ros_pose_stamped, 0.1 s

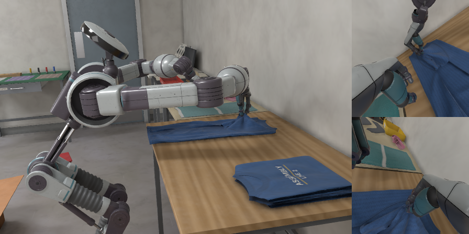R 874 62 75, -3 -2 -100, 68 74 -4, 0, tips 21 47 154, 29 64 155, 4 59 153. L 690 186 119, -1 -1 -100, -100 8 1, 31, tips 21 -33 153, 30 -83 154, 6 -84 154. Base. Camera 163 -1666 608, 18 94 -28, 98 -20 -5
right_pose: {position: {x: 0.8741, y: 0.0624, z: 0.0751}, orientation: {x: -0.363, y: -0.932, z: 0.017, w: 0.009}}
right_gripper: {position: 0.0000}
right_thumb: {thumb_x: 0.0206, thumb_y: 0.0475, thumb_z: 0.1540}
right_index: {index_x: 0.0295, index_y: 0.0638, index_z: 0.1553}
right_middle: {middle_x: 0.0043, middle_y: 0.0593, middle_z: 0.1532}
left_pose: {position: {x: 0.6901, y: 0.1856, z: 0.1191}, orientation: {x: 0.678, y: -0.735, z: 0.000, w: 0.004}}
left_gripper: {position: 0.0307}
left_thumb: {thumb_x: 0.0213, thumb_y: -0.0325, thumb_z: 0.1530}
left_index: {index_x: 0.0298, index_y: -0.0835, index_z: 0.1543}
left_middle: {middle_x: 0.0060, middle_y: -0.0838, middle_z: 0.1544}
base: {forward: 0.0000, left: 0.0000, turn_left: 0.000}

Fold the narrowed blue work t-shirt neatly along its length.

right_pose: {position: {x: 0.8743, y: 0.0780, z: 0.0650}, orientation: {x: -0.349, y: -0.937, z: 0.013, w: 0.006}}
right_thumb: {thumb_x: 0.0259, thumb_y: 0.0866, thumb_z: 0.1362}
right_index: {index_x: 0.0284, index_y: 0.0364, index_z: 0.1424}
right_middle: {middle_x: 0.0065, middle_y: 0.0507, middle_z: 0.1485}
left_pose: {position: {x: 0.6904, y: 0.1857, z: 0.1188}, orientation: {x: 0.678, y: -0.735, z: 0.000, w: 0.004}}
left_gripper: {position: 0.0306}
left_thumb: {thumb_x: 0.0212, thumb_y: -0.0326, thumb_z: 0.1530}
left_middle: {middle_x: 0.0061, middle_y: -0.0837, middle_z: 0.1544}
base: {forward: -0.0002, left: 0.0000, turn_left: 0.000}
